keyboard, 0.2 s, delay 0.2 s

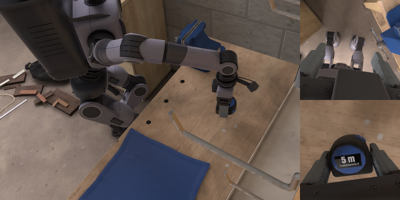R 143 918 737, 1 100 0, -30 1 -96, 76. L 8 770 1268, 0 100 0, 16 0 -99, 94. Camera 974, -11 75 65, 99 14 0

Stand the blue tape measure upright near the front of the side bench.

R> a29 w14 q8 x10
